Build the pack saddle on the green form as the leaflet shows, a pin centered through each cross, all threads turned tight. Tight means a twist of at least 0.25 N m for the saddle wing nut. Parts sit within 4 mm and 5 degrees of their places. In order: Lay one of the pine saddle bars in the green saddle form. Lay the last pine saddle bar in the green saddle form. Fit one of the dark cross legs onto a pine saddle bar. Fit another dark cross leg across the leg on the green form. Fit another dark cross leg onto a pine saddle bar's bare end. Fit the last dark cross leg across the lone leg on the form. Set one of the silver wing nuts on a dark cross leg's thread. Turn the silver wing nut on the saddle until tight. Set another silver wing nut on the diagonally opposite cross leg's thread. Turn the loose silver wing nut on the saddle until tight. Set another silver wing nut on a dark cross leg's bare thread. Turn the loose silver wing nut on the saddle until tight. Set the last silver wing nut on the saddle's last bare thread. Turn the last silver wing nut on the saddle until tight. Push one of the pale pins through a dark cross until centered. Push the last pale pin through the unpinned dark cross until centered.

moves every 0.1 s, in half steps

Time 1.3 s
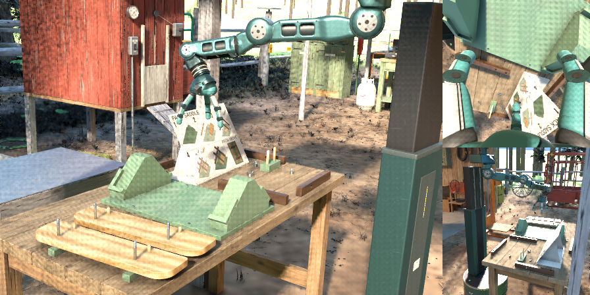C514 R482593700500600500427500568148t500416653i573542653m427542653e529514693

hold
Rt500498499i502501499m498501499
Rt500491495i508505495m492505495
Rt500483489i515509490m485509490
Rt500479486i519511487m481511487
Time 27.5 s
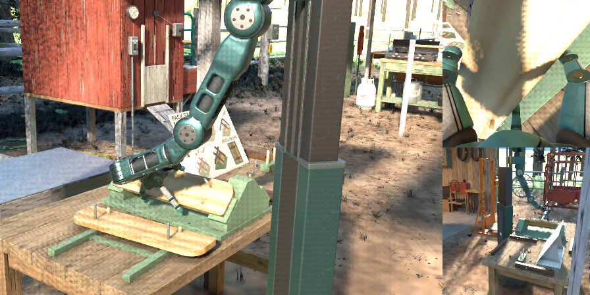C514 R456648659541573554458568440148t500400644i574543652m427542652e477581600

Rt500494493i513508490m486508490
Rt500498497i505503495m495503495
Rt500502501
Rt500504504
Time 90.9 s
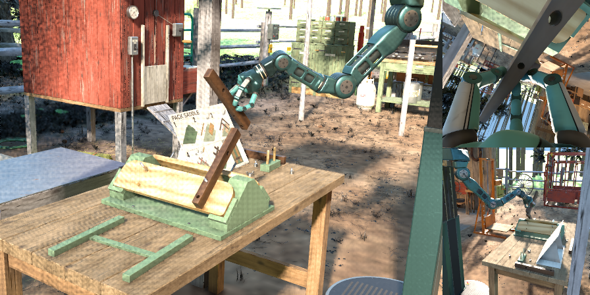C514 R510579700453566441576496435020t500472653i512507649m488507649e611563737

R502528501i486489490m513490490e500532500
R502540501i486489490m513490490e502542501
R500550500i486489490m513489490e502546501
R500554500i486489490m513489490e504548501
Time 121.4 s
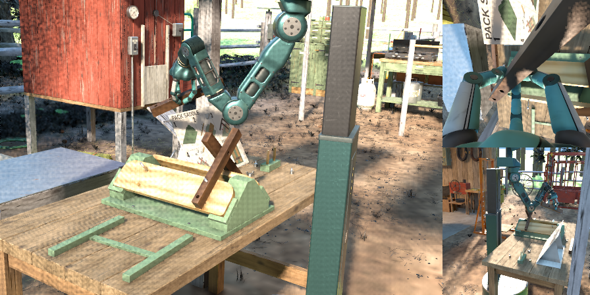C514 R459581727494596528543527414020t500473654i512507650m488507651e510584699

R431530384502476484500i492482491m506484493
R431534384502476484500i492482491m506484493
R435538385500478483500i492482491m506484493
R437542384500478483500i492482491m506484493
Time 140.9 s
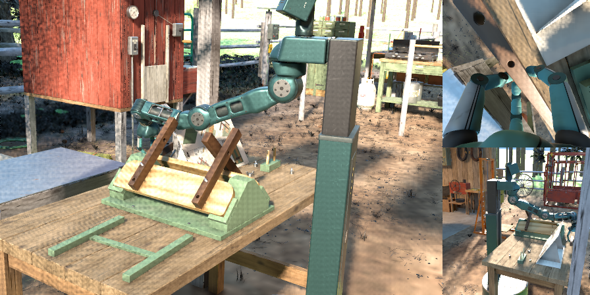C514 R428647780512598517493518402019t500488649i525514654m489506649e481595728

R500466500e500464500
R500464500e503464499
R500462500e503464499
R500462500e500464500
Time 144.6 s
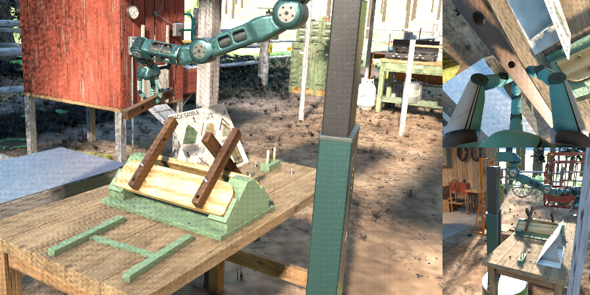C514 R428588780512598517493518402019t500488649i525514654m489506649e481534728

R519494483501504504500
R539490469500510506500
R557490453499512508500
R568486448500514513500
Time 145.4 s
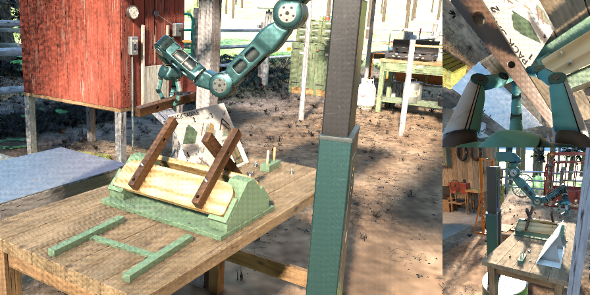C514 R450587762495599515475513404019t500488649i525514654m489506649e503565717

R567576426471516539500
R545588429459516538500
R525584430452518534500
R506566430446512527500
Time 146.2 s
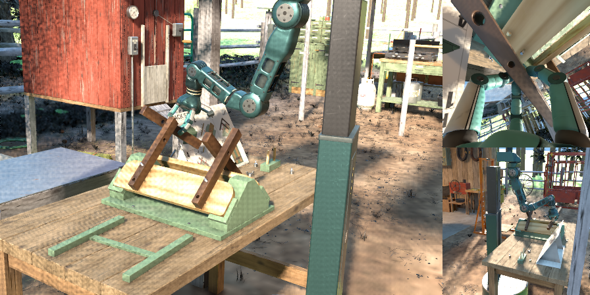C514 R456611732460581457475445420019t500488649i525514654m489506649e528579713

R474512482474452520500
R482514491485458518500
R485518488493472513500
R490516488498486506500
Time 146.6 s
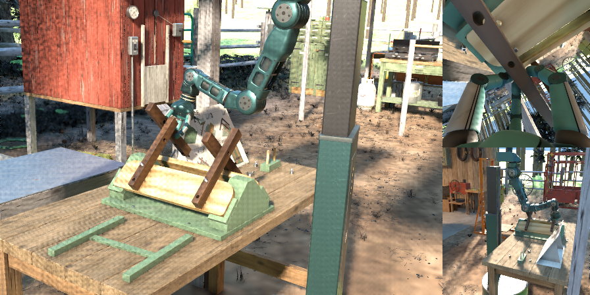C514 R452614728467569436504433426019t500488649i525514654m489506649e525578717

R494508492
hold
hold
R502498501
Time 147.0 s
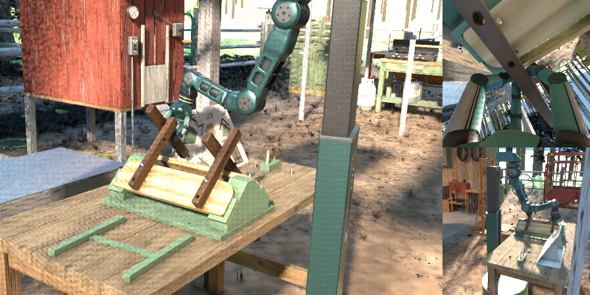C514 R451615727468569435506433426019t500488649i525514654m489506649e525578717

R506500496
R510502489
R512506483
R510508483
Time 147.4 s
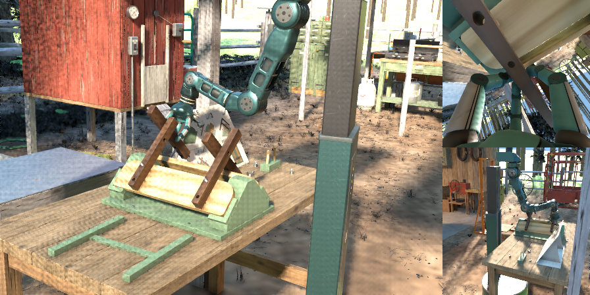C514 R453616725468569436506434426019t500488649i525514654m489506649e527579715

R505508487
hold
R498502499
R500502500
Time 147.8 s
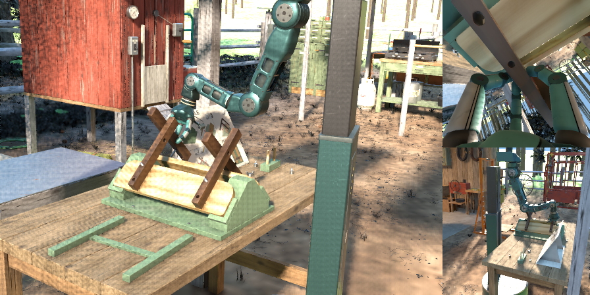C514 R453617724468569436506433426019t500488649i525514654m489506649e528579714

R500502500
R498500499
hold
R498498499
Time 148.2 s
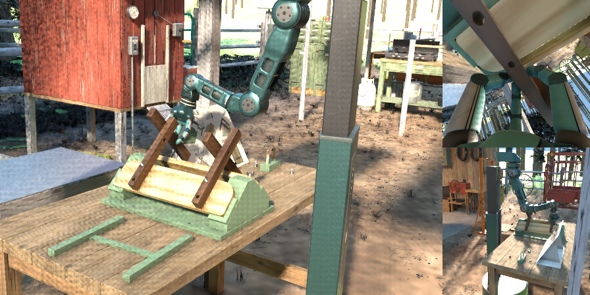C514 R453617724468569436506433426019t500488648i525514654m489506649e528579714

R499498497
R501498496
hold
R503500499
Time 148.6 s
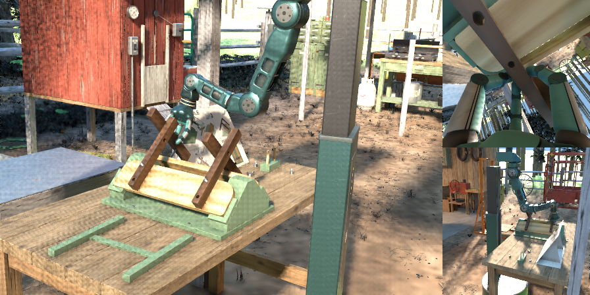C514 R453617723468569436506433426018t500488648i525514654m489506649e528579714

R502502501
R498504499
R497504497
R497502497
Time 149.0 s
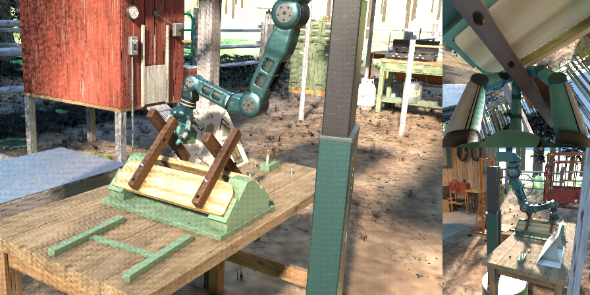C514 R453618723468569436506433426018t500488648i525514654m489506649e528579714

R499502497
hold
hold
hold
R497502497497500501500
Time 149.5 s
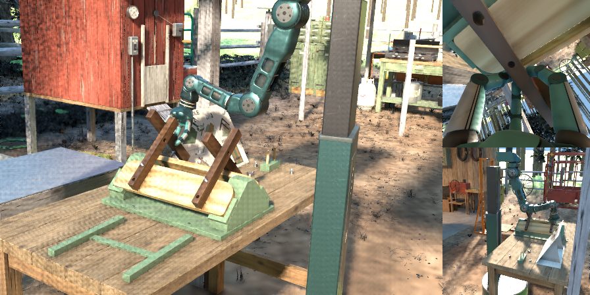C514 R452618722468569436506433426018t500488648i525514654m489506649e528579714

R494506494495500502500
R494506494495498502500
R497504497497500503500
R497504497501504503500
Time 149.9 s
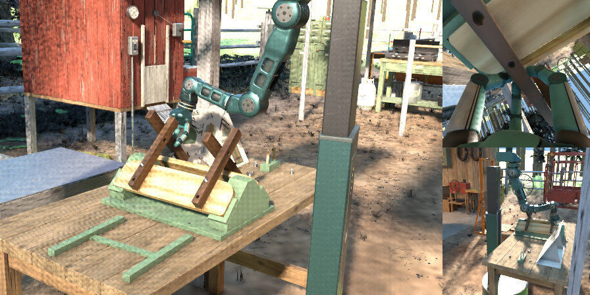C514 R451620721467567433507432427018t500488648i525514654m489506649e528579714

R499502496503506503500
R499502496501498498500
R499502497496490492500
R496500499495492496500
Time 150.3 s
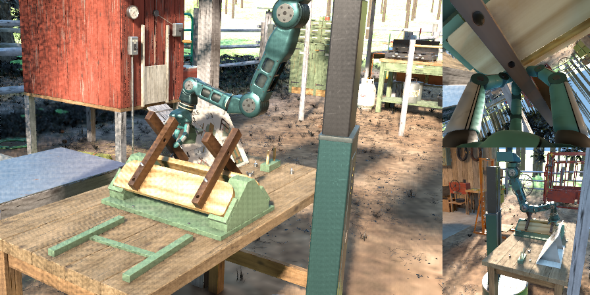C514 R451620721469568433507432427018t500488648i525514654m489506649e527579714

R498500499497502503500
R499502497503504503500
R499502496507502498500
R498502495
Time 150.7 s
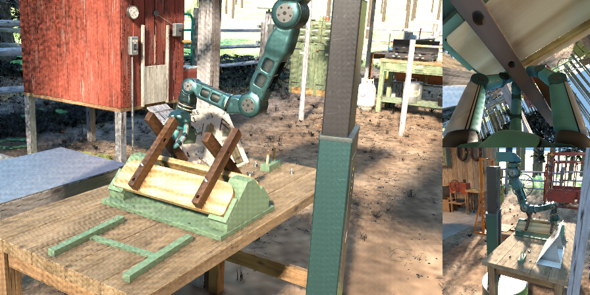C514 R451621720468568434507433426018t500489648i525514654m489506649e527579713

hold
hold
R500500500500500500500
hold
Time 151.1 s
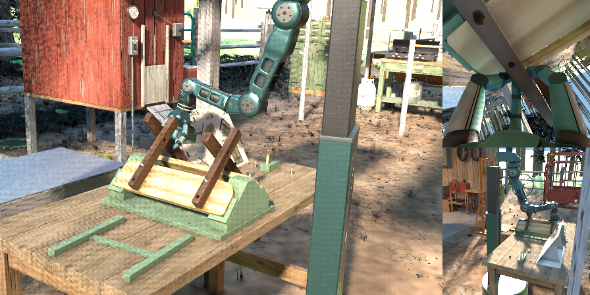C514 R450621720469569435506433426018t500489648i525514654m489506649e527579713

R499504496
R494510492
R492514487
R490514486
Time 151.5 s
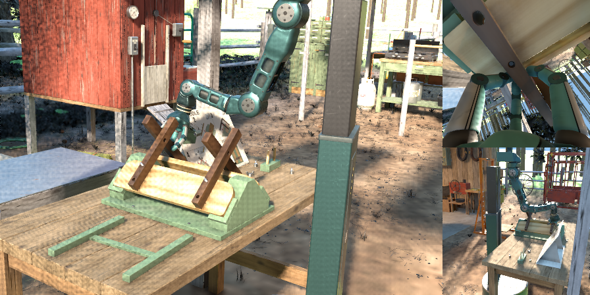C514 R449623718469569435506433426018t500489648i525514654m489506649e527579712

R491514488
R494512492
R496508494
R498504495
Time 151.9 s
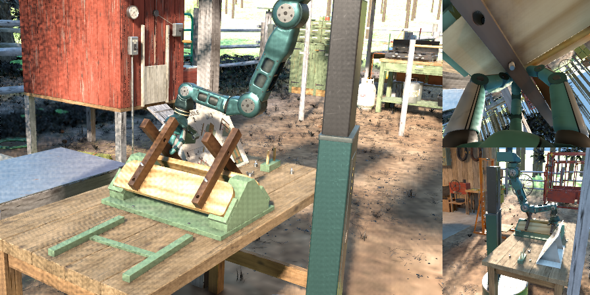C514 R448626717468569435506433426018t500489648i525514654m489506649e526579712

R499502497
hold
hold
Rt500505497i472484485m511494493
Rt500494501i485491492m499501499
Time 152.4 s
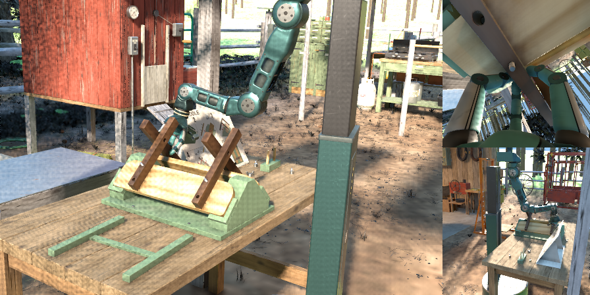C514 R448626716468569435506433426018t500489648i525514654m489506649e526579712

Rt500481504i500500497m485509503
Rt500477504i506503498m480512504
Rt500478503i507504499m479512504
Rt500490501i507504500m488507502
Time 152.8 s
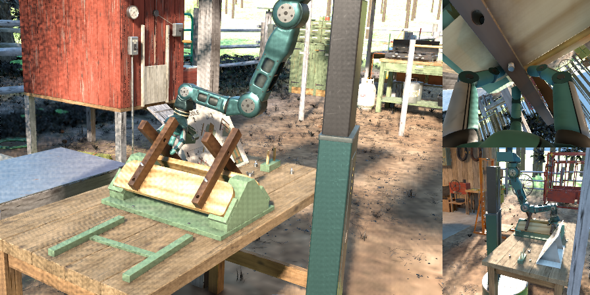C514 R448626716468569435506433426049t500466652i529516652m472516652e526579712

Rt500497500i503502500m496502500
Rt500501500
Ri499500500
Rt500501500
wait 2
R509484512t500505500i496498500m504498500
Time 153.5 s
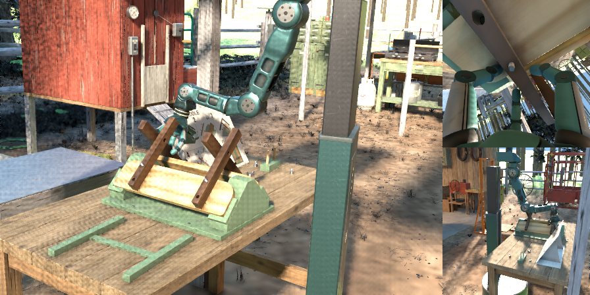C514 R448626716468569435506433426056t500464652i531518652m468518652e526579712

R517470525
R526462535503502499500t500501500i499499500m501499500
R535464538503502497500t500507498i491495497m509495497
R555470549506506494500t500501500i499499500m501499500
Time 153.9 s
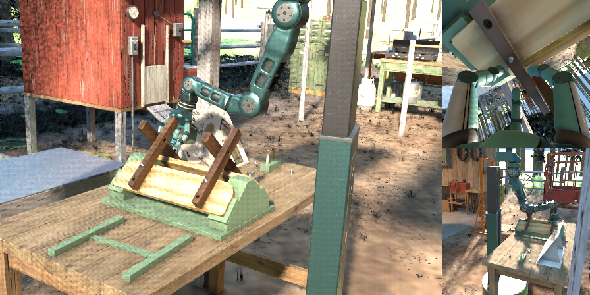C514 R453619722468570436505434425047t500468652i527516652m472516652e528579713

R575482565510510489500t500505499i495497499m505497499
R588500580515512486500t500497501i503502501m497501501
R590516592517512483500t500498501i502501501m498501501
R587528595517514483500
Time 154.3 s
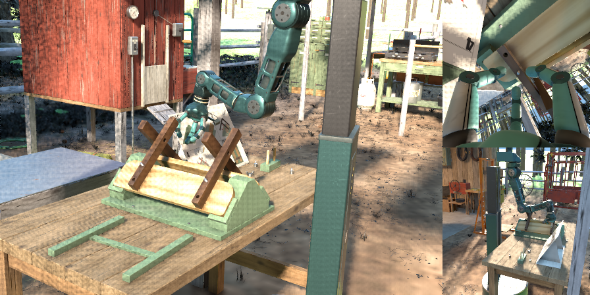C514 R469619738470579446493442419043t500470652i526515652m474515652e534581714

R587534597517514483500
R587536597519514483500
R584536598519514481500
R582536597519514481500
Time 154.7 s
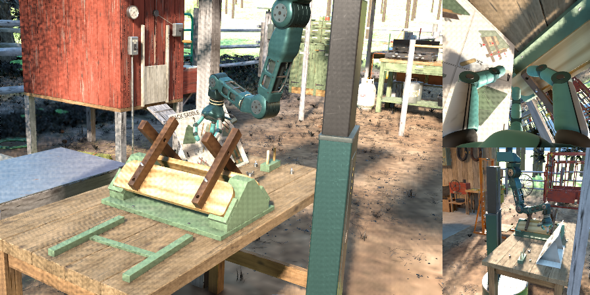C514 R487626758475587459478453414045t500469653i527515652m473515652e538581717

R584536598519512483500
R587538597519512483500
R587536597519514483500
R585536596519514483500
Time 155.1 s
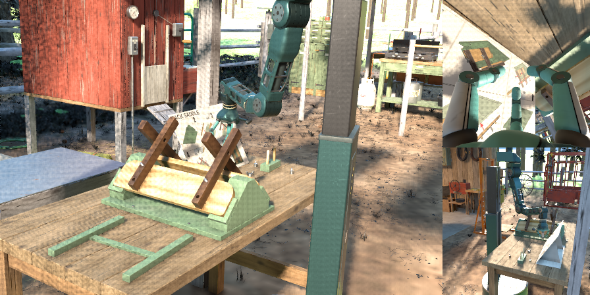C514 R504633778482594471466467412045t500469653i527515652m473516652e541580722

R585534596521514484500
R587536595521514482500
R589536596521512482500
R590538594521512484500
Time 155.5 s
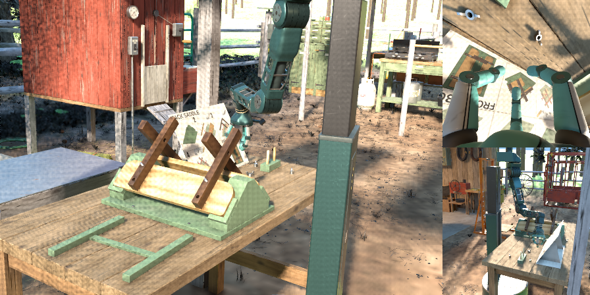C514 R522641797491598485455482413045t500469653i527515652m473516652e542578729

R587540590520512486500
R581546578519510488500
R570552561519508490500
R545558535
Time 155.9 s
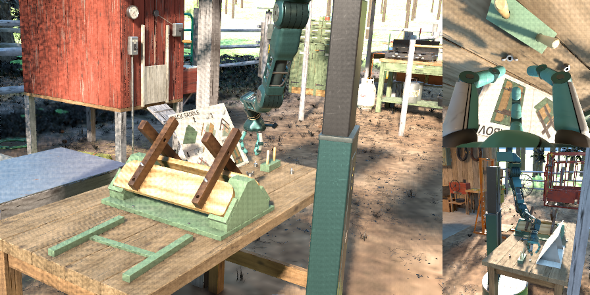C514 R540650813499600497447497415045t500469653i527515652m473516652e545575738

R518556515507502498500
R503536503
hold
hold
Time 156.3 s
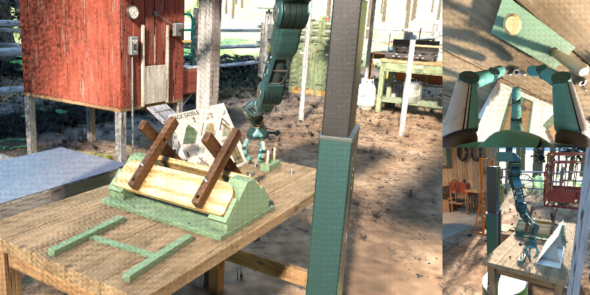C514 R542657815500600500447500415045t500469653i527515652m473516652e545573741

R498500499
R498502499
R498512499
R500524500
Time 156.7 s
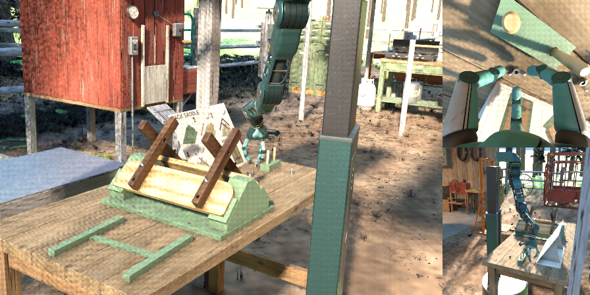C514 R542658815500600500447500415045t500469653i527515652m473516652e545573742

R500530500
R500528500
R500518500
hold
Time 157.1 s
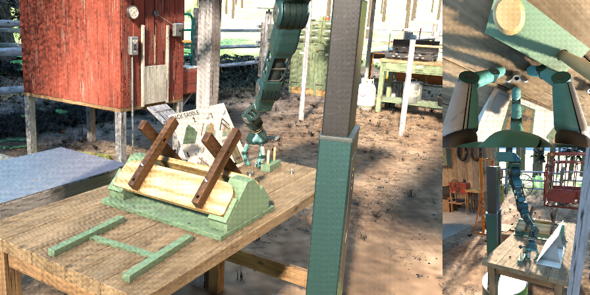C514 R542663815500600500447500415045t500469653i527515652m473515652e544570746

Ri501500500
hold
Rt500503500i498499500m502499500
Rt500509500i493496500m507496500
Rt500512500i490494500m510494500
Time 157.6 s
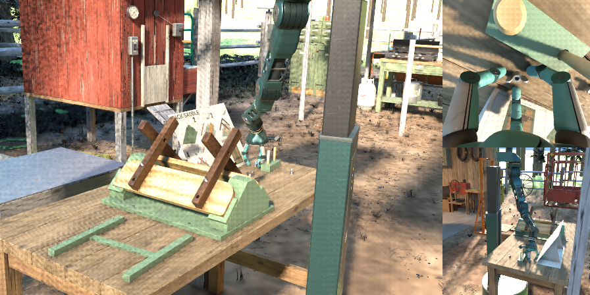C514 R542663815500600500447500415041t500472653i525514652m475515652e544570746

Rt500513500i490494500m510494500
Rt500506500i491495500m509495500
Rt500505500i496497500m505497500
Rt500502499i499499499m502499499
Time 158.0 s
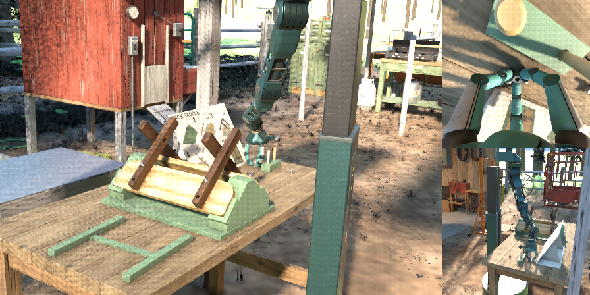C514 R542663815500600500447500415019t500483653i515509653m485509653e544570746

Rt500512495i488493493m513493493
Rt500519490i477487485m523487485
Rt500519489i476486484m525486483
Rt500515491i478488485m523487484
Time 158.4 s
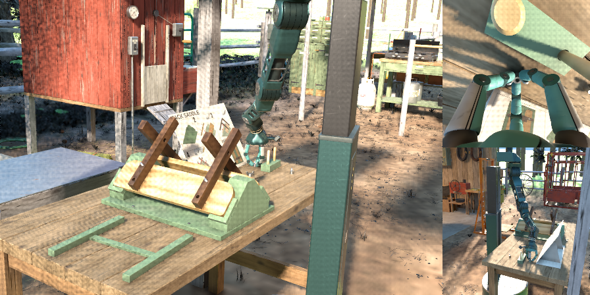C514 R542664815500600500447500415011t500488651i513507651m487508651e544570746

Rt500513493i480489488m520489487
Rt500512494i481490489m519489488
R499496502t500511494
R499478502i482490489m519490489
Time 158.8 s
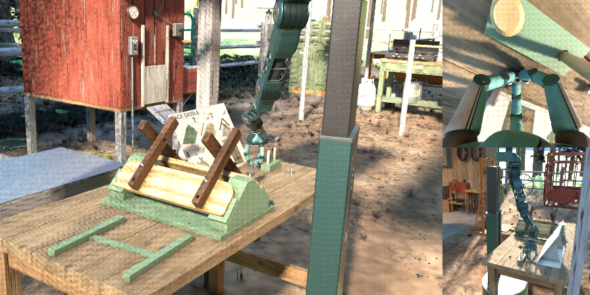C514 R542664815500600500447500415011t500488651i513508651m487508651e544570746

R498460499i482491489m518490489
R489448494497498501500t500511494i483491490m518491489
R476444485497494503500i483491490m518491489
R451446465493486508500
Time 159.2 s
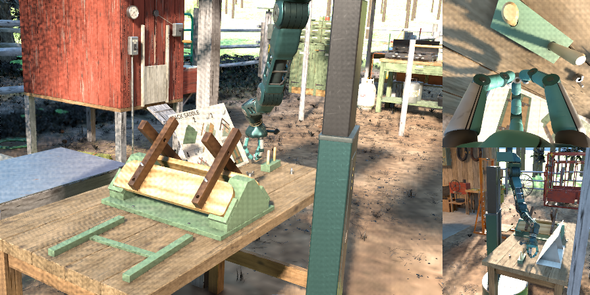C514 R541656815499600499447499415011t500488651i513508651m487508651e545574739

R429452443488480515500t500510495i483491490m518491489
R416456427487474519500i483491490m518491489
R412458420486472521500i483492490m518491489
R411460415486470522500i483492490m518491490
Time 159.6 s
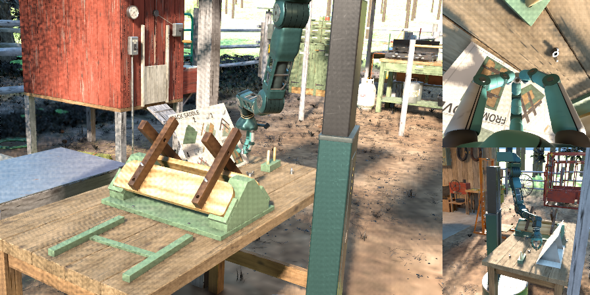C514 R524645800489599490464487408012t500488651i513508651m487508651e544579727

R412460413487470525500i483492490m518492490
R415460412487472525500t500509495i483492490m517492490
R415462412487472525500i483492491m517492490
R415460412487470525500i483493491m517492490
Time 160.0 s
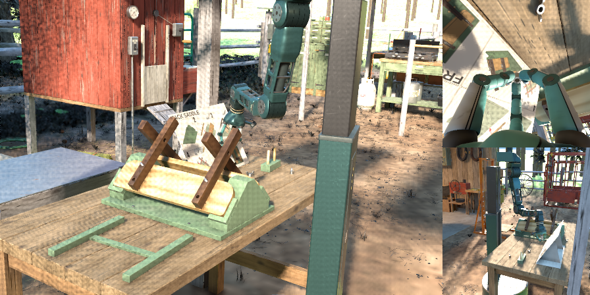C514 R506636782476595478486475404012t500488651i513508651m487508652e545582718

R416460413487470525500i483493490m518492489
R417460411487470525500i483493490m518492489
R417460411487472525500i483493490m518492489
R415458410489472526500t500510495i482493490m518492489
